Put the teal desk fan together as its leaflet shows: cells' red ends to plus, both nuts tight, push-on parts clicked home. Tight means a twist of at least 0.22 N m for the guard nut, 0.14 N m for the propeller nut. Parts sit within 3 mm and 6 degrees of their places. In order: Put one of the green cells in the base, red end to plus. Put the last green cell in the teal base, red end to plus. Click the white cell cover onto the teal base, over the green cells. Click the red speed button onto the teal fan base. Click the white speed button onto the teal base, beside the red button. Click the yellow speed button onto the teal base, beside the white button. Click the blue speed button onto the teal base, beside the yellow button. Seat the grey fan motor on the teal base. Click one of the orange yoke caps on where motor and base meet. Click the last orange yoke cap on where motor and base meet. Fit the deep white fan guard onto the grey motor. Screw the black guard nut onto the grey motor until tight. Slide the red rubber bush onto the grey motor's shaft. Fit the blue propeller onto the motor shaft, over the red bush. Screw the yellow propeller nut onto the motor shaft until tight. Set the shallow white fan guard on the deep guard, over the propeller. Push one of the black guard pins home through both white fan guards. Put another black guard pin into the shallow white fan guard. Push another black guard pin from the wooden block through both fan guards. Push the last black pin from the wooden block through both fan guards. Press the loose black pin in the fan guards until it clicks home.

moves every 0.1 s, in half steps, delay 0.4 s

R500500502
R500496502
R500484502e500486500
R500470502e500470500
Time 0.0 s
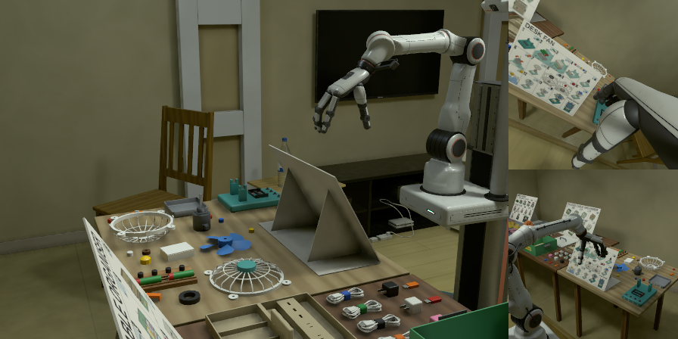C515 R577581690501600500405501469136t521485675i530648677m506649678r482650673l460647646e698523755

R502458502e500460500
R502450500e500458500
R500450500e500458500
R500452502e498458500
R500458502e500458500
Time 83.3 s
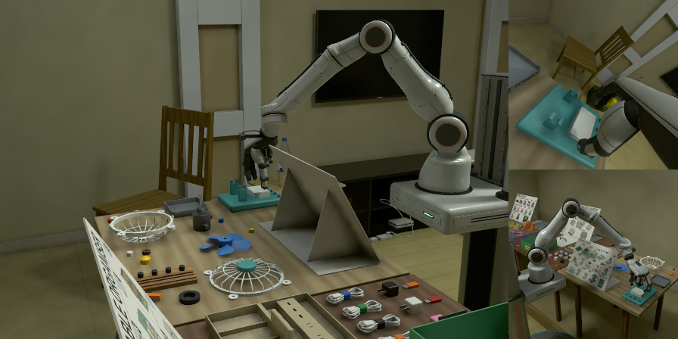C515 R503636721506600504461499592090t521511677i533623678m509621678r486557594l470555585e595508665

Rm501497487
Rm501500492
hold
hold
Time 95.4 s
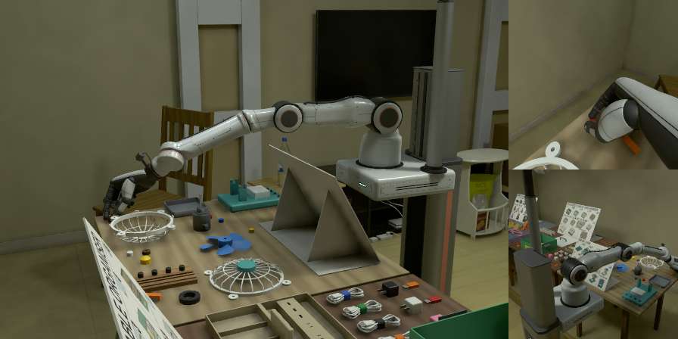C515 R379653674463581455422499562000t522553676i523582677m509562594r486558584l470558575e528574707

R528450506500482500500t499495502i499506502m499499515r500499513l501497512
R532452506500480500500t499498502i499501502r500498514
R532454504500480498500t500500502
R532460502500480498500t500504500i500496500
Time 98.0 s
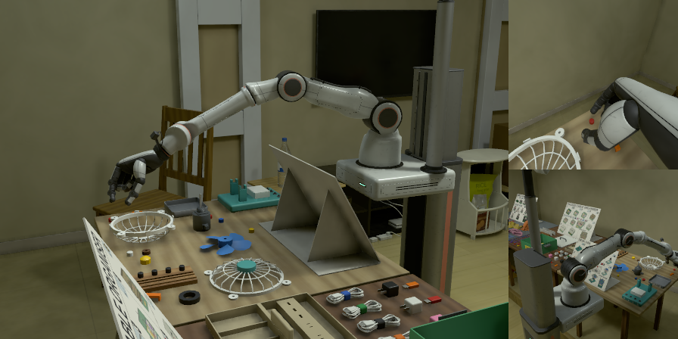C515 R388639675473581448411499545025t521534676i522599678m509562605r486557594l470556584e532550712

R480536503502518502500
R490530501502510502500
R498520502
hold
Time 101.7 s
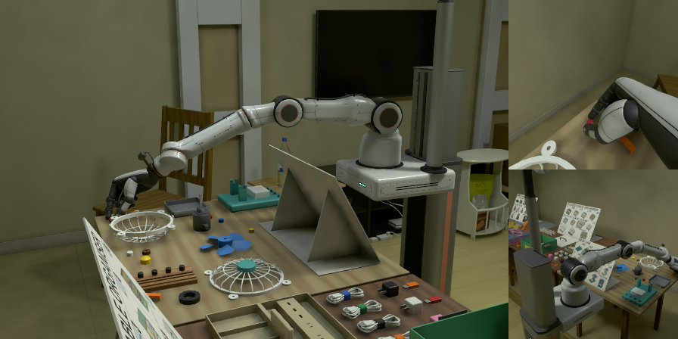C515 R380653676462581455422499563003t522547677i522581679m509562605r486557594l470556584e528570707

Rt500505499i501497499m500500495r500500496l501501496
Ri501496499m500500496r500500496
Rm500500496r499501496l500501497
Rm500501497
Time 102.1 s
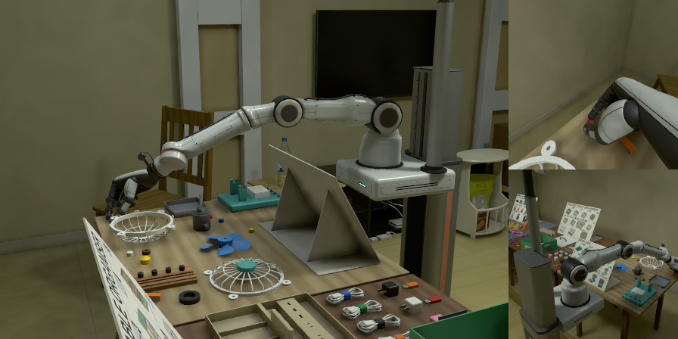C515 R380654676462581455422499563002t522548676i523580678m509561601r486557590l470556581e528570707

Rr499502498
R502492500
R504486500
R516484499
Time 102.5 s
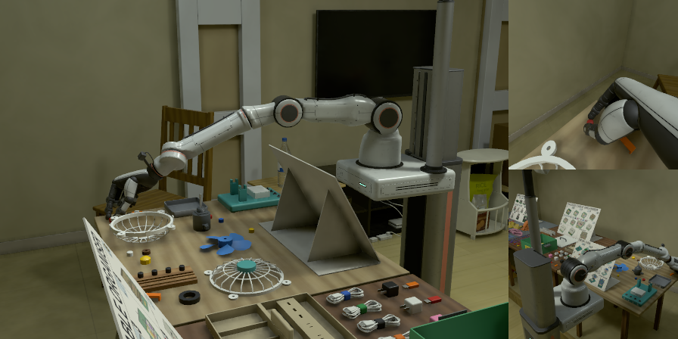C515 R380653676462581455422499563002t522548677i523580679m509562596r486557586l470557577e528570707

R528488500500502500500i500497499
R542490497t500502500i500497499
R554496496500504500500t499498501i499501501m500499511r500498509l500498508
R559498494500504500500t500502501i500500501
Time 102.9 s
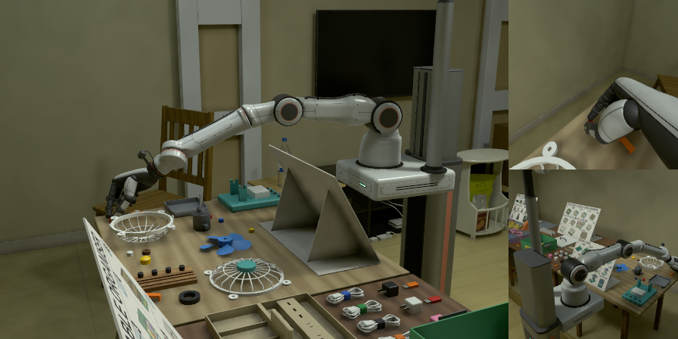C515 R380652676462581455422499563000t522551676i524576678m509563595r486559584l470557577e529568707

R559498494500504500500i500499501
R558500496t500505500
R556500496500502498500t500505500
R536500499l501500500
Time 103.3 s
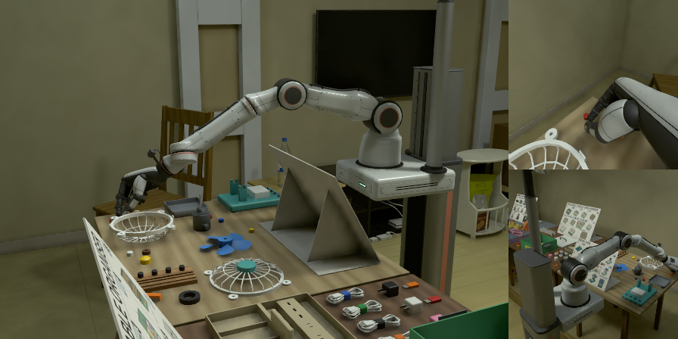C515 R389651676461581456424498565000t522552676i523576678m509562601r486557589l469556581e531555706

Rt500501500
Rt500504499i501495499m500500498r500501499l501501498
Rm500500496r500501496l501501497
Rt500505498i501494498m500499495r500500496l501500496
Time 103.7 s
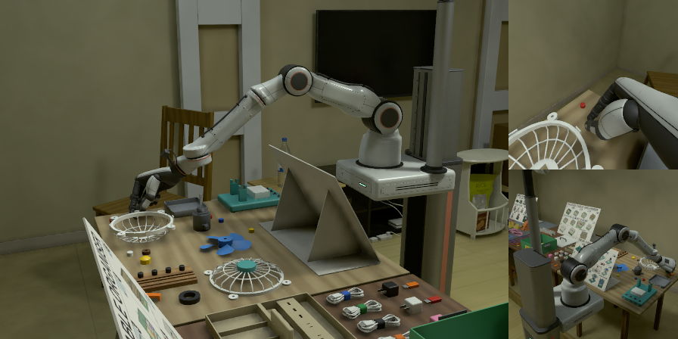C515 R400651675460581457425498567000t522556677i523575678m509562606r486557593l469555585e536543705

R502494500t500503499i500496499r500500497l500500498
R502484500t500496499i499505500m500499500r500500501
R502470502t500486500i498517501m500501503r500500503l500500503
R504458502504496498500t500481500i498520500m500501505
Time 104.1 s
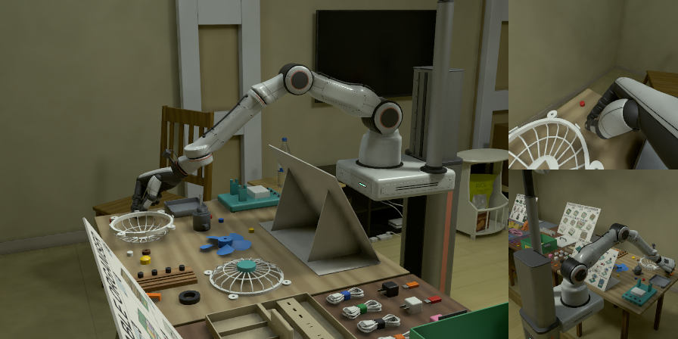C515 R401651675460581457425499566000t522556677i524573678m509562602r486557590l470556582e536542705

R506456504506490494500t500484500i499519499r500500503
R506468504509486491500i499510499l501500501
R506478504511484491500t500497500
R508484505513482491500
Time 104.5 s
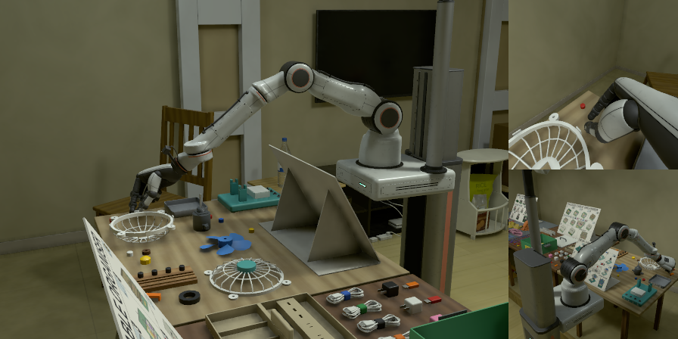C515 R401647675461581457425499566003t521548676i522583679m509561603r486557592l470556583e537540705

R506482504515480491500
R506478504517478489500
R508478503519476489500
R510476503521474489500
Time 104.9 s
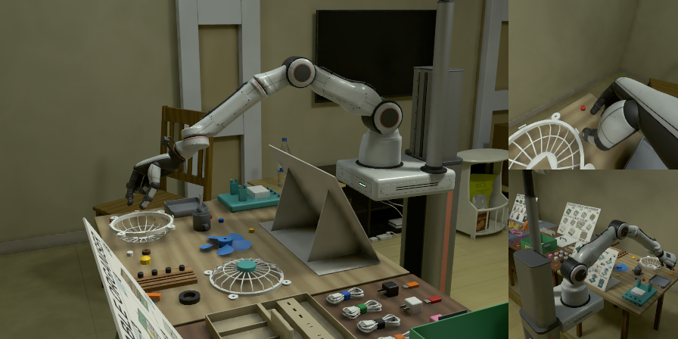C515 R402641675470586459418499558022t521536676i522596678m509562606r486557594l470556584e539536706

R510474503523470490500
R510472503527466490500
R510476503523472492500
R508482501514482495500
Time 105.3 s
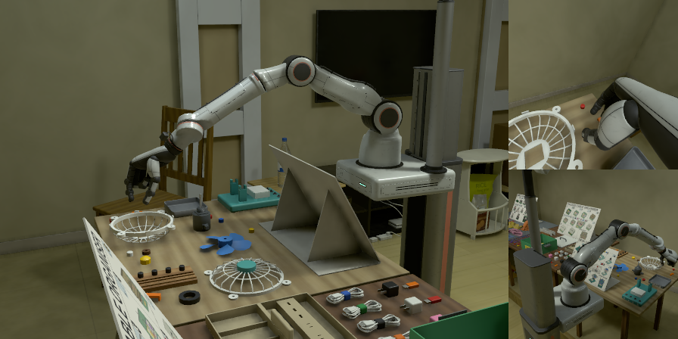C515 R404637676483593467410498543023t521535677i521596678m509562606r486557594l470556584e539535708

R506492500508490499500
hold
R502498502
hold
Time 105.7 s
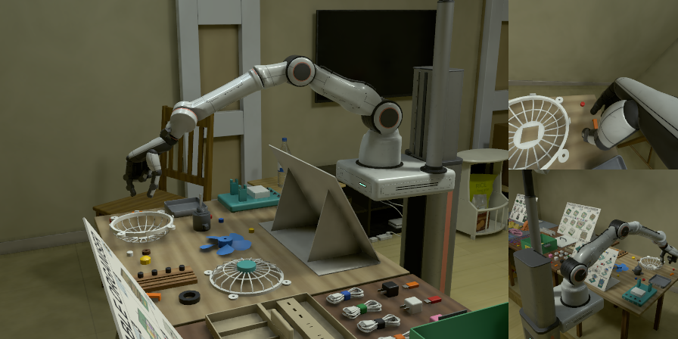C515 R406633677494598481403499524023t521535677i521596678m509562606r486557594l470556584e539536708

hold
hold
B500497500
B501487500
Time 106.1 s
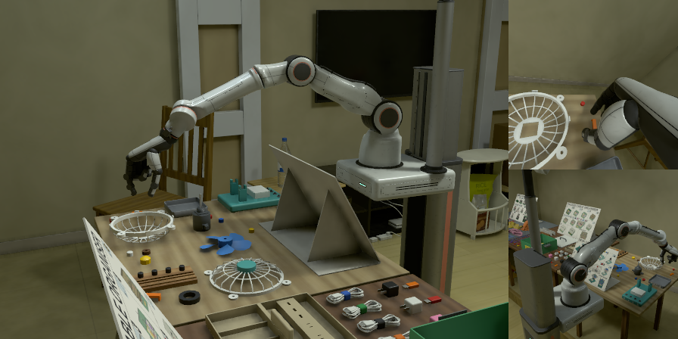C515 R406632678495598483402499521023t521535677i521596678m509562606r486557594l470556584e539535708

B502471500
B503457500
B503449500
B503449500
B503456500
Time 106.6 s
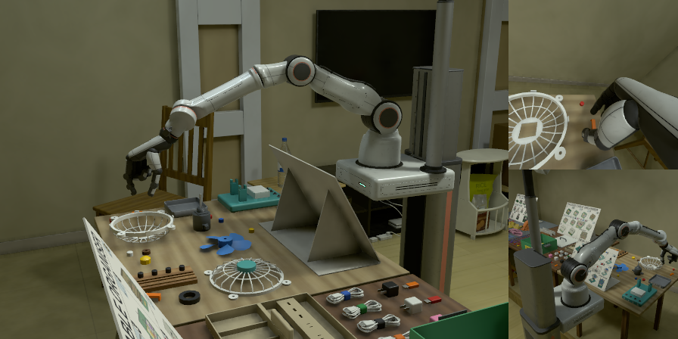C515 R406632679495599484402498521023t521535677i521596678m509562606r486557594l470556584e538535710

B502468500
R502498496500500500500 B501485500
R504496494
hold
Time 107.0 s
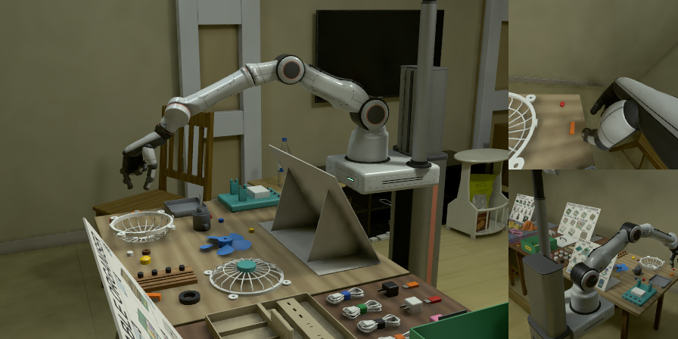C515 R397632701495598483402499521023t521535677i521596678m509562606r486557594l470556584e529535733

hold
hold
hold
hold
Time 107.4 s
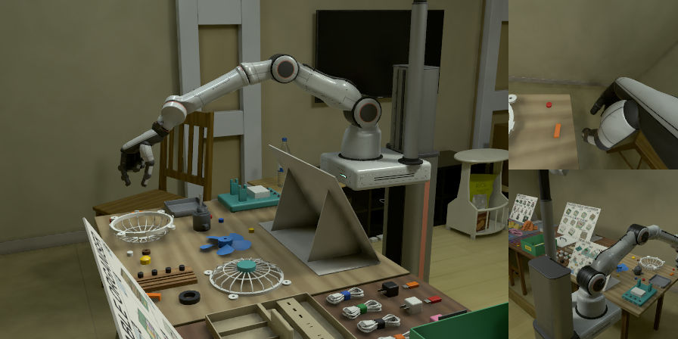C515 R395632706495598483402499520023t521535677i521596678m509562606r486557594l470556584e527535737

hold
R500492496502494500500t500501500
R499484492506488498500
R493472483512478499500
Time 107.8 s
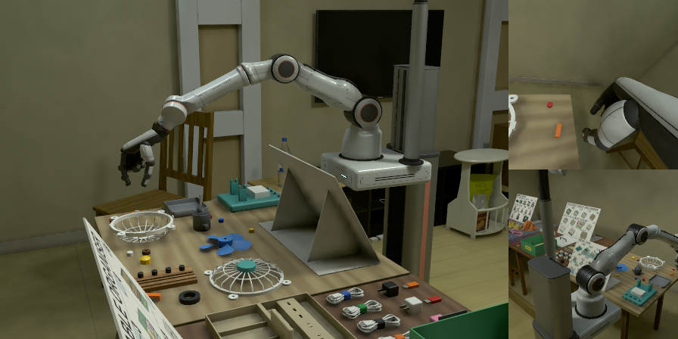C515 R395632706495598483402499521023t521535677i521596678m509562606r486557594l470556584e527535737

R492464473518466499500
R488456465524456500500
R487456463528450502500
R489462461528448504500
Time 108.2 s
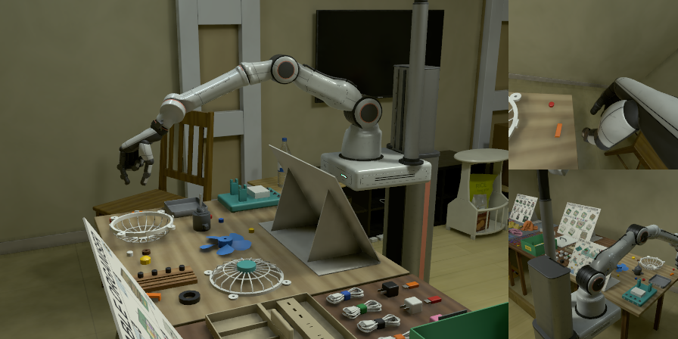C515 R394630705497599486401499514022t521536677i521596678m509562606r486557594l470556584e527536736

R491472461527448508500
R489482461527448512500
R491490463525448514500
R493502463523448516500
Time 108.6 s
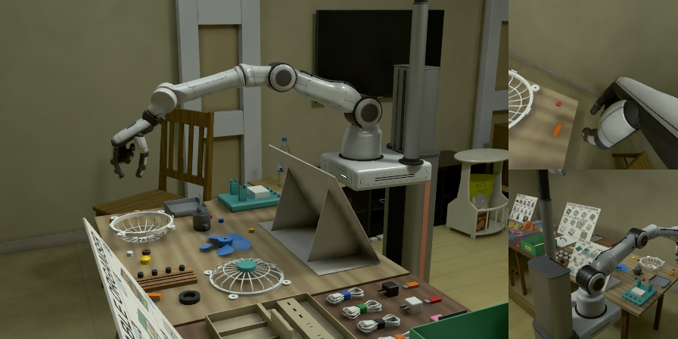C515 R391621697497600507403499475022t521536677i521597678m509562606r486557594l470556584e524545733

R493510463521446518500
R492524465519446519500
R492538469516448523500
R494556471512452523500
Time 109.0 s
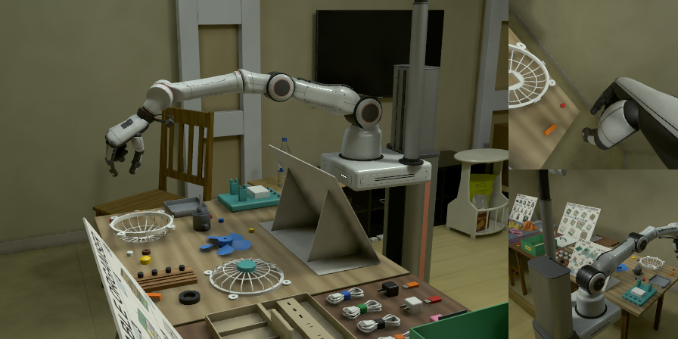C515 R388618690484596522418499443022t521536677i521597678m509562606r486557594l470556584e522551730

R494566475508454523500
R493572479507458521500
R495570484505462520500
R495558488503468516500
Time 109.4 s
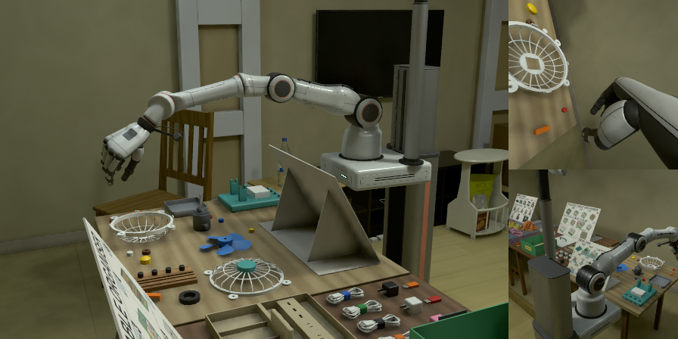C515 R384626681457587524451500413022t521536677i521597678m509562606r486557594l470556584e523552728

R496538494501480512500
R498520498500488506500
hold
R502500504
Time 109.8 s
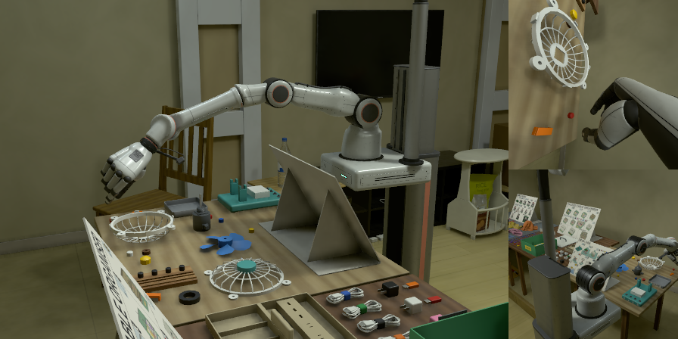C515 R382640676439578514478500403022t521536677i521597678m509562606r486557594l470556584e521558729

hold
R504500502
hold
hold
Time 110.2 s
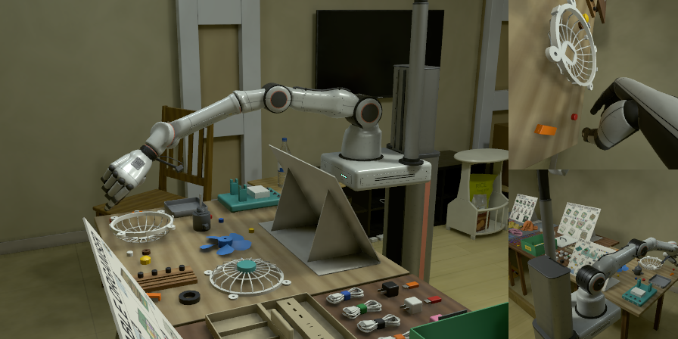C515 R381642675436576511483499401022t521536677i521597678m509562606r486557594l470556584e520561730

hold
hold
hold
R504498504
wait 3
R504508498t500499500
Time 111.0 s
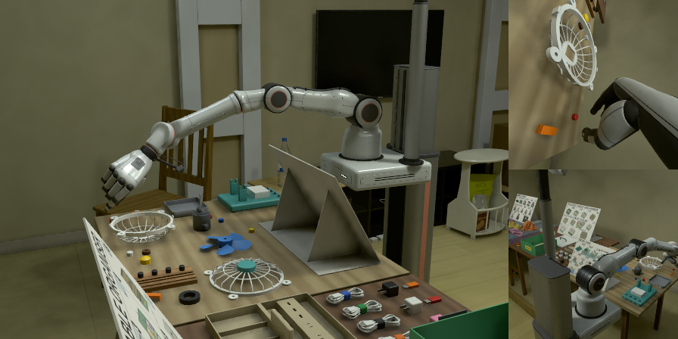C515 R382643676437577510483499401022t521536677i521597678m509562606r486557594l470556584e520561730

R508520497
R510532495498500502500
R508536497
R506532498
R502522500
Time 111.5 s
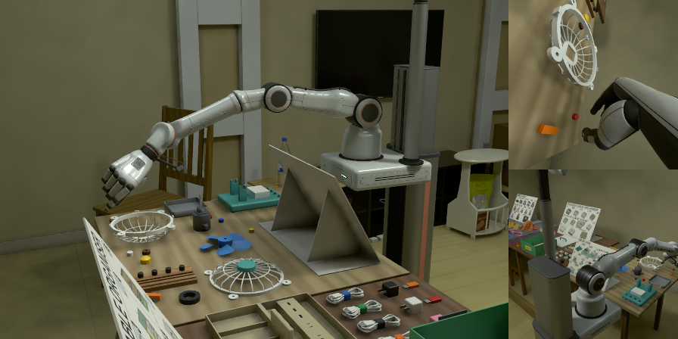C515 R382643676437577510483499402022t521536677i521597678m509562606r486557594l470556584e520561730

R502508500
hold
hold
hold
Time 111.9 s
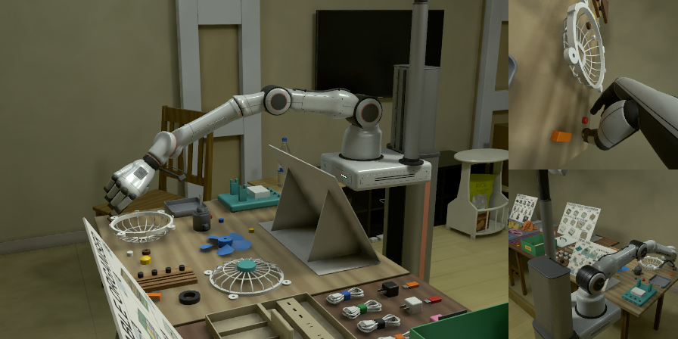C515 R383651675436577510483498402023t521535677i521597678m509562606r486557594l470556584e519563729

hold
R500502500
R498506498502500498500
R500508500
R502504500
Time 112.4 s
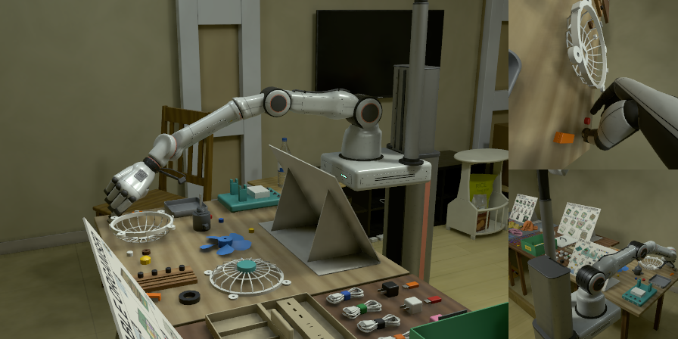C515 R383653674436576510483498402023t521535677i521597678m509562606r486557594l470556584e519564729

R502504502
hold
Ri500501500
hold
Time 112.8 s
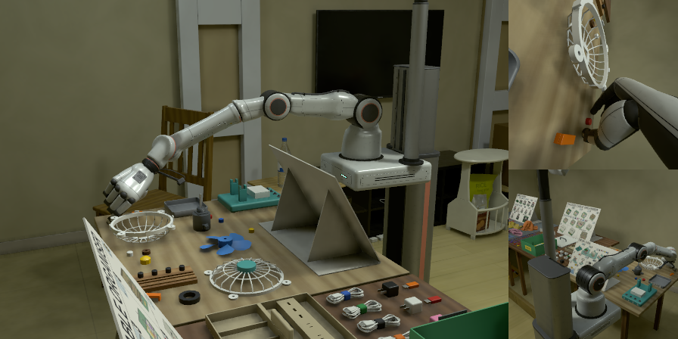C515 R383654674437577511483500401022t521536676i521597678m509562606r486557594l470556584e519567729

R502502502t502500500
hold
R502500502t502503500i500499500
Rt501505500i500497500
hold
R504500502t501505500i500496500
Rt501504500i500496500
Rt501504500i500496500
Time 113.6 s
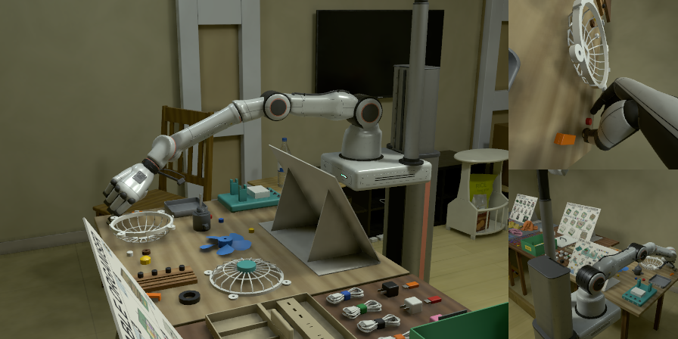C515 R382654674437577511483500402021t521537676i522596678m509562606r486557594l470556584e519568729

Rt501504500i500495500
Rt501504500i500495500
Rt500504500i500495500
Rt501504500i501494500
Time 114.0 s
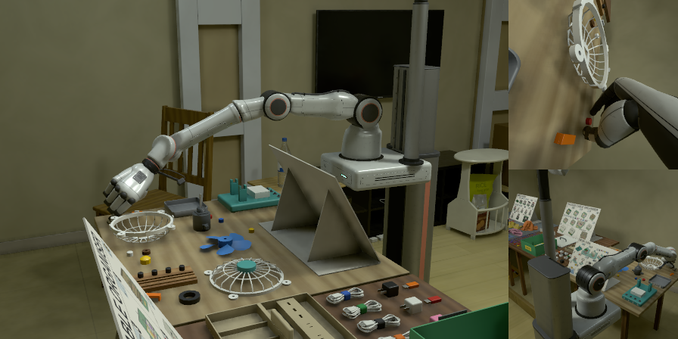C515 R383654674437577511483499402014t521542677i522593678m509562606r486557594l470556584e519567729

Rt501505500i501494500
Rt501504500i501493500
Rt500504500i501493499
Rt500504500i501492499
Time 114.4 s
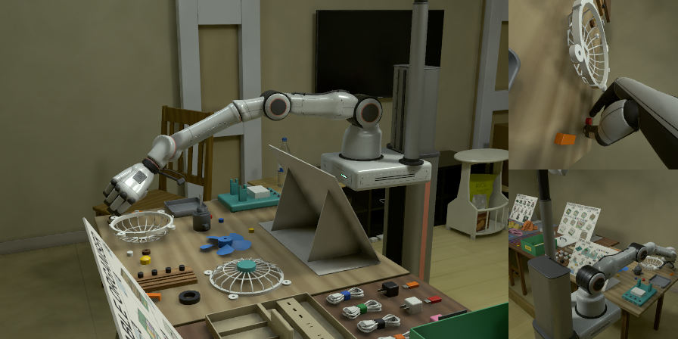C515 R383654674437577511483499402008t521546677i522588679m509562606r486557594l470556584e519567729

Rt500501500i501496499
Rt501505498i501493498m500500498r500500499l500500499
Rt501509497i502490497m500499495r500500496l500500496
Rt502511496i502489496l501500496
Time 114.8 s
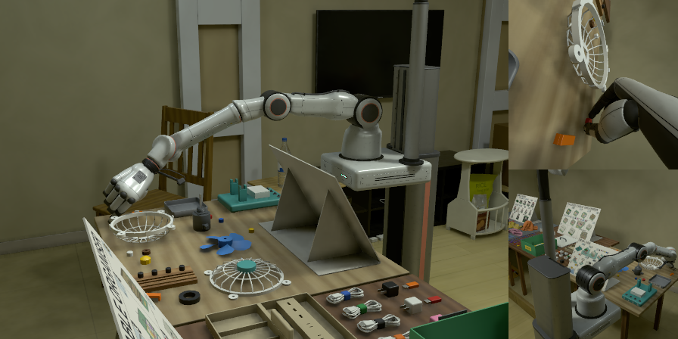C515 R383654674437577510483499401002t521549677i522584679m509562606r486557594l470556584e519567729

Rt501510497i502488496m500500495r500500496l501501496
Rm500500495r500500496l501501496
Rt501506498i501493498r500500496
Rm500500496r500501496l500501497
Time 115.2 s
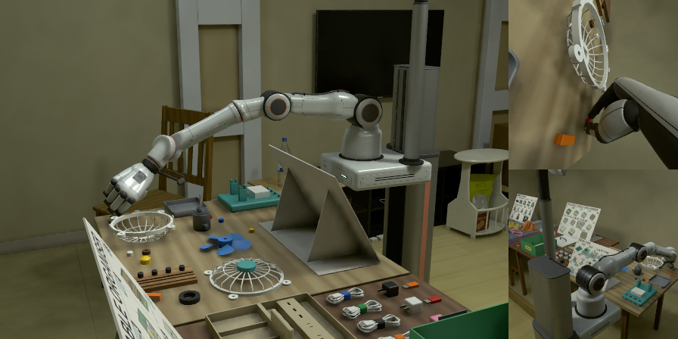C515 R383654674437577510483499401000t521550676i523582679m509561602r486557591l470556582e519567729

hold
hold
R502498502t501507499m500501499r499502500
R504494502
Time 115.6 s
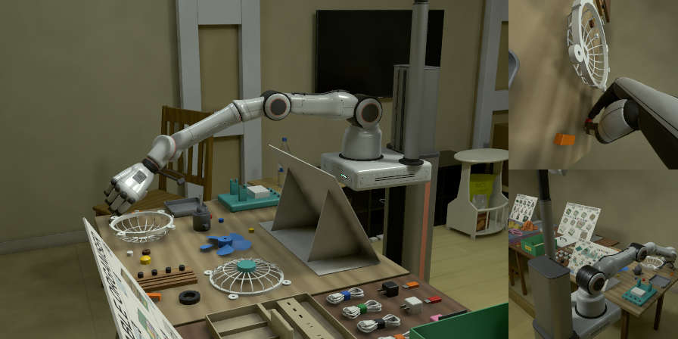C515 R383654674437577510483499402000t521550676i523581678m509561597r486557586l470557577e519567729

R504488502l500500501
R502484502t501506498i501494498r500501499l501500500
R502484502t500501500i500498500
R502488502t499500500i500499500r500500499
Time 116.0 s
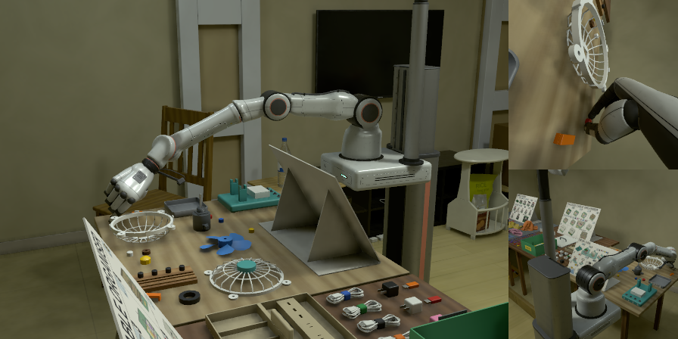C515 R383654674437577510483499401001t521550676i523581678m509562595r486558584l470558576e519568729

Rt499500501i500500501m500499511r500498510l500498509
Rt499502501i500499501
hold
Rt500504500i500498500
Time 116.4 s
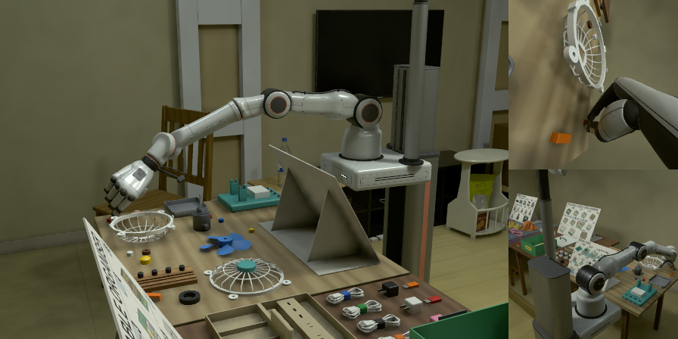C515 R383651674437577511483499401000t522555676i524576677m509563594r486559584l470558576e519566729

Rt500502499l501500500
Rt501506498i501494498m500500498r500500498l501500498
Rt501504499i501496499m500499495r500500496l501500496
Rt500503499r500500497l501500497
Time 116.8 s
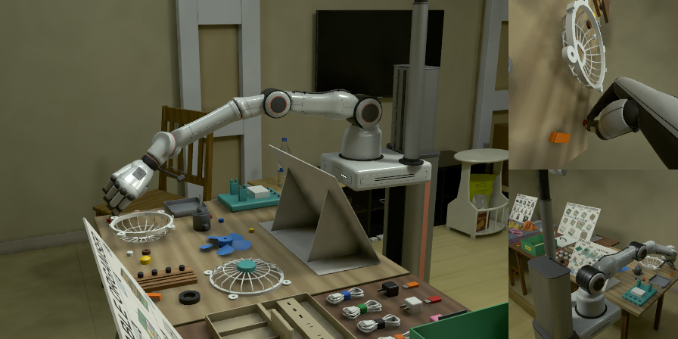C515 R383651674437577511483499402000t521557677i523575678m509562605r486557594l469556585e519565729

R502488502t500495501i499505501m500500498
R502478502t500475502i498525502m500501502r500500501l500500501
R504462502498504498500t501468501i498535501m500501505r500500503l500500503
R508454503498510494500t500463499i499536499m500500503
R510442505497520488500i499524498m499500502
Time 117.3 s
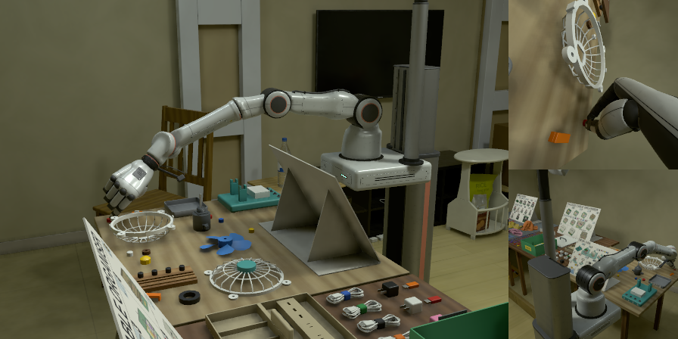C515 R382650674437577511483499401000t521556677i524575678m509561601r486557591l470556582e519565729

R510436507495530484500
R509432509493536481500m500500501
R511440511491540479500
R511446513489544479500
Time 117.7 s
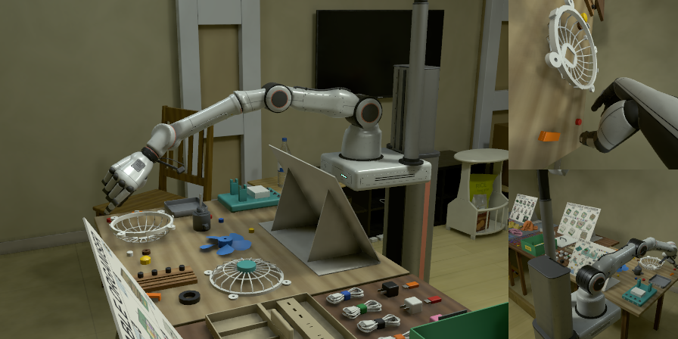C515 R383643674440579513478499403046t522520677i522613679m509562605r486557593l470556584e520560729

R513460513486548477500
R513472515484550477500
R515492519481552479500
R515506519477552482500
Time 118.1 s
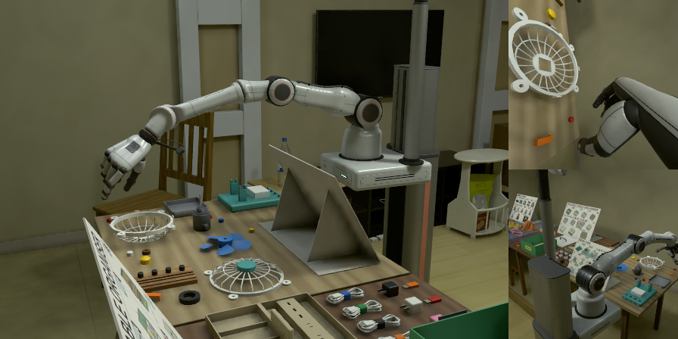C515 R386630676457588521452498412057t521512677i521620678m509562606r486557594l470556585e522554727

R517520519475552484500
R517532521475550486500
R517542519477546488500
R515542517480540493500
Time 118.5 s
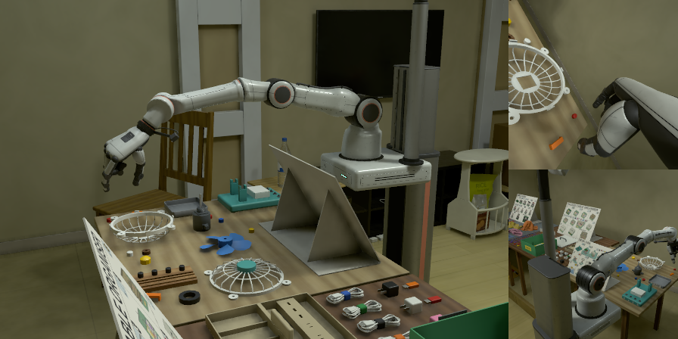C515 R390627679481596520423498437057t521512677i521620678m509562606r486557594l470556585e522556726

R511532513486528497500
R507520509490518499500
R506506504496508500500
hold
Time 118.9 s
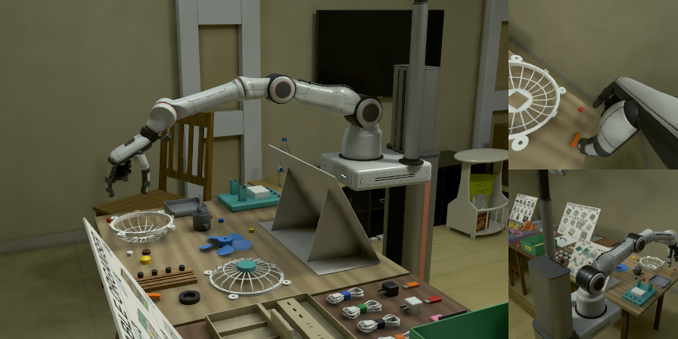C515 R393634682496600505405498469057t521512677i521620678m509562606r486557594l470556585e523552727

hold
hold
hold
Ri500501500
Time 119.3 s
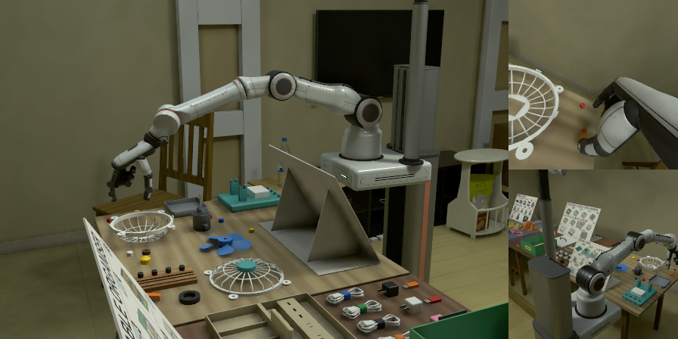C515 R394639683497600499402497481057t521512677i521620678m509562606r486557594l470556585e524550727

Rt500495501i502507501m499500511
Rt500486501i506516501m498514541
Rt500478499i508519500m498553565
Rt500478498i508516499m501582556
Ri507511499m502561529
Ri504507498m502533503
